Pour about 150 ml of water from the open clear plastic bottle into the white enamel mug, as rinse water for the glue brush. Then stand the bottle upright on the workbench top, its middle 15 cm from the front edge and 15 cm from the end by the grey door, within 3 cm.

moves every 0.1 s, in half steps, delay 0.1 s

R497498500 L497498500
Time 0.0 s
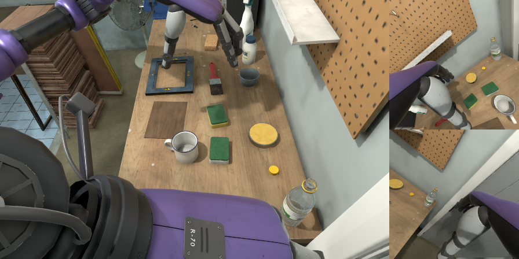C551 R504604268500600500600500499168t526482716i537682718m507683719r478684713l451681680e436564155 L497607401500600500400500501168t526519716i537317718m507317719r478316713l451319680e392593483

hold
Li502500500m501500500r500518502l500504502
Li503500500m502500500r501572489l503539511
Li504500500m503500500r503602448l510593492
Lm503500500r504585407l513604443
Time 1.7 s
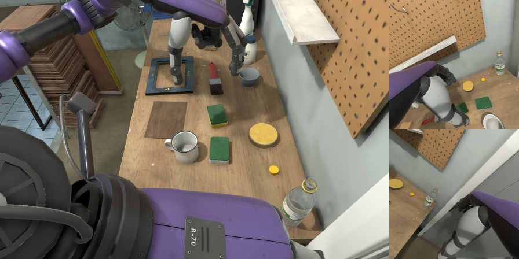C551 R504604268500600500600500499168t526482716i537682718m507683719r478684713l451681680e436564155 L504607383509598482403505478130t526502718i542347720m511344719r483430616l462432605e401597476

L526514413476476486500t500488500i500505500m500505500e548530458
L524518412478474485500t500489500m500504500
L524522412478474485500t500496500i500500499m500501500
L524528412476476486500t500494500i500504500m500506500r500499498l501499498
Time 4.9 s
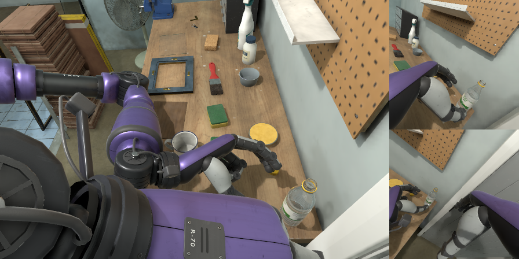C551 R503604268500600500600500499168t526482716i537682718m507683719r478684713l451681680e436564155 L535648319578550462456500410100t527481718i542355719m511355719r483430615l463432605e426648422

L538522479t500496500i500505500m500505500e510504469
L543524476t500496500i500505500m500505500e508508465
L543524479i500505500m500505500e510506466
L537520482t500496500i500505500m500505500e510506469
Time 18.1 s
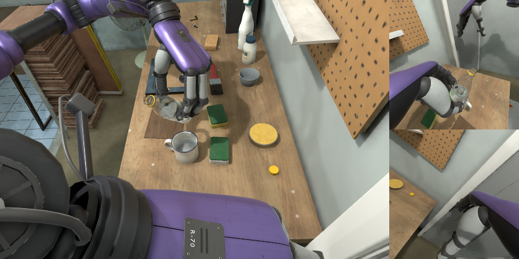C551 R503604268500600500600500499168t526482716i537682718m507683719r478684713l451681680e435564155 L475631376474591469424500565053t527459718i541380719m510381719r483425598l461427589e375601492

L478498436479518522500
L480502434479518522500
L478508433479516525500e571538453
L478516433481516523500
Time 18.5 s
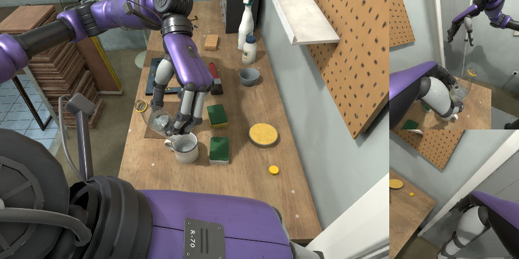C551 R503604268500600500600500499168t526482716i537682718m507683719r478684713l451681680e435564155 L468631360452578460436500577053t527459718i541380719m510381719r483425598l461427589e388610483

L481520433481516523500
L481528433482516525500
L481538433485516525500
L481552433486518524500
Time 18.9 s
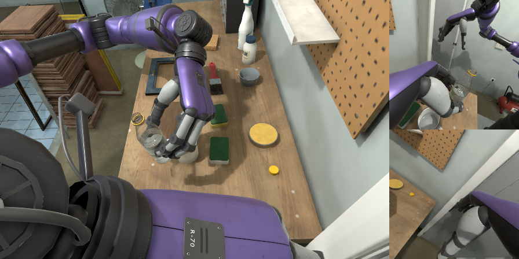C551 R503604268500600500600500499168t526482716i537682718m507683719r478684713l451681680e435564155 L463636345433562458447499585053t527459718i541380719m510380719r483425598l461427589e399620473

L484562436489516521500
L486568447492512515500e545554437
L489566461496508507500e531540452
L491554478
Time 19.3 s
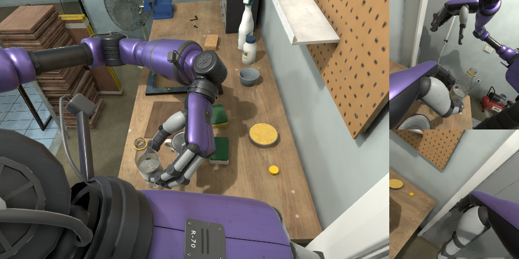C551 R504604268500600500600500499168t526482716i537682718m507683719r478684713l451681680e435564155 L460650334421550463457499590053t527459718i541380719m510380719r483425598l461427589e407631462

L493544490501498499500
L497532497
L499524499
L499514499
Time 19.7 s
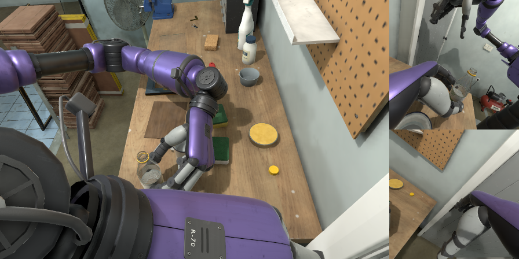C551 R504604268500600500600500499168t526482716i537682718m507683719r478684713l451681680e435564155 L459658332421549463457499590053t527459718i541381719m510380719r483425598l461427589e406635461

hold
L499498501
hold
Lt502466491i499517496m500516494
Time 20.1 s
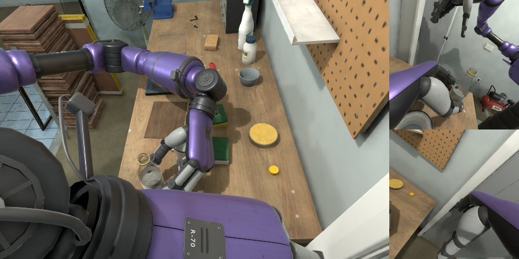C551 R503604268500600500600500499168t526482716i537682718m507683719r478684713l451681680e435564155 L460659332422550463456499590053t527459718i541380719m510381719r483425598l461427589e406635461

Lt502471493i499513497m500513495r499500501l501501502
Lt501489497i500501499m500501498r499500506l502504505
Lt500506500i500488501m500488500r500504513l502504508
Lt499512500i500485500m500485500r500504514l501503513
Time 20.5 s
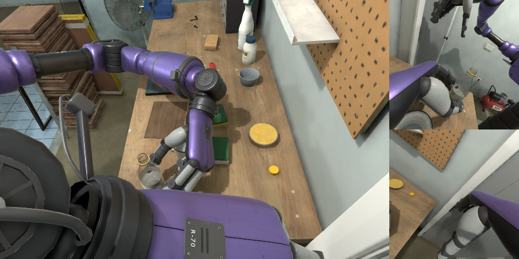C551 R503604268500600500600500499168t526482716i537682718m507683719r478684713l451681680e435564155 L460659332422550463456499590057t527459717i541376719m511376719r482427605l463430594e406635461

L497498500t499514500i500486500m500486500
Li500494500m500494500
Lt500502500i500499500m500499500r500500502
hold
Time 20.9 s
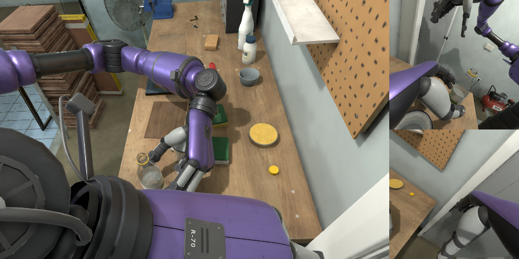C551 R503604268500600500600500499168t526482716i537682718m507683719r478684713l451681680e435564155 L460659332422550463456499590083t526473717i541364719m511364719r482429615l462431604e406635461

L506494503i500501500m500501500
L517486509
L533474518
L553460527500496500500
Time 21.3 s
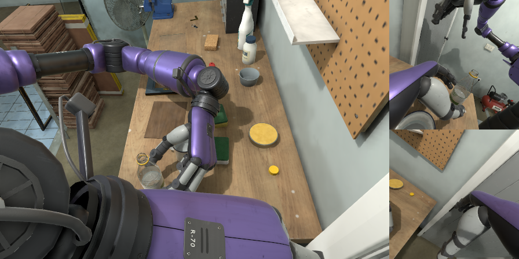C551 R503604268500600500600500499168t526482716i537682718m507683719r478684713l451681680e435564155 L464656334422550462456499590081t526472717i541365719m511365719r482429615l462431604e408634460

L564446533501490499500e535472479
L568436538501484499500e529464487
L561430536501482499500e522468491
L553430533500482497500e520470492
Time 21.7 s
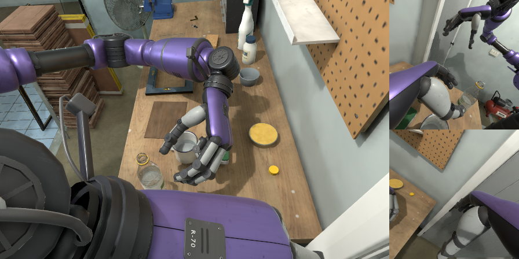C551 R503604268500600500600500499168t526482716i537682718m507683719r478684713l451681680e435564155 L479644342426550455447499585081t526472717i541365719m511365719r482429615l462431604e411627460

L539442524500486497500e519476491
L522456515500490500500
L508476506500494500500
L501490501
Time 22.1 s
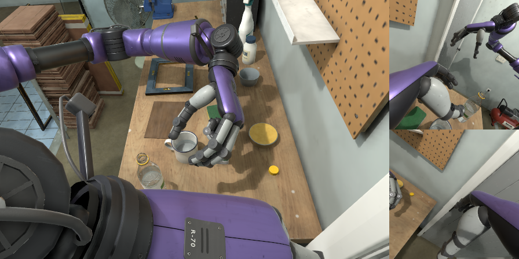C551 R503604268500600500600500499168t526482716i537682718m507683719r478684713l451681680e435564155 L485634345430551449441499581081t526472717i541365719m511365719r482429615l462431604e410622462

hold
hold
hold
hold
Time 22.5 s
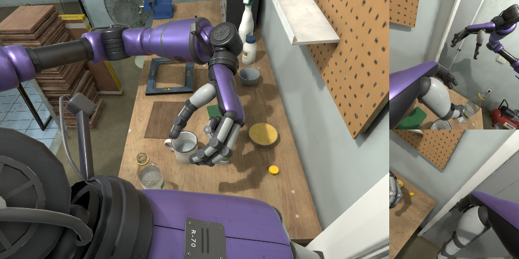C551 R504604268500600500600500499168t526482716i537682718m507683719r478684713l451681680e435564155 L485634345430550449441499581081t526472717i541365719m511365719r482429615l462431604e411622462

hold
hold
hold
hold
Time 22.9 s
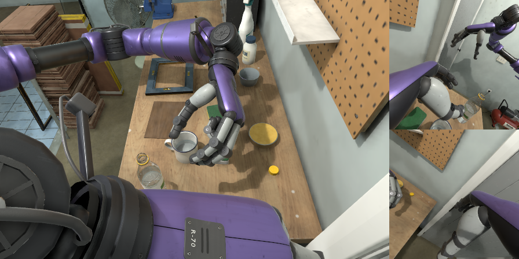C551 R504604268500600500600500499168t526482716i537682718m507683719r478684713l451681680e435564155 L485634345430550449441499581081t526472717i541365719m511365719r482429615l462431604e411622462

hold
hold
hold
hold
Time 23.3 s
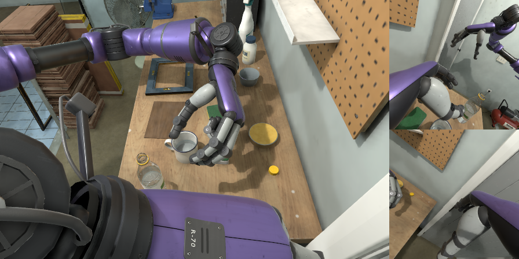C551 R503604268500600500600500499168t526482716i537682718m507683719r478684713l451681680e435564155 L485634345430550449441499581081t526472717i541365719m511365719r482429615l462431604e411622462

hold
hold
hold
hold
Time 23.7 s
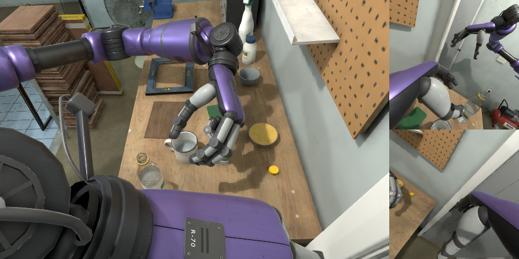C551 R503604268500600500600500499168t526482716i537682718m507683719r478684713l451681680e435564155 L485634345430550449441499581081t526472717i541365719m511365719r482429615l462431604e411622462

done
